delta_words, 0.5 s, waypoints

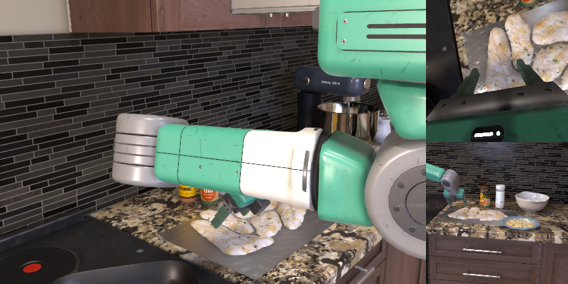R 31 436 950, -44 77 45, 72 0 70, 83. Base. Camera 502, -1 26 97, 100 2 0

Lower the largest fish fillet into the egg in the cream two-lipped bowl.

R left 7 down 28 away 9 tipaway 1 tipleft 1
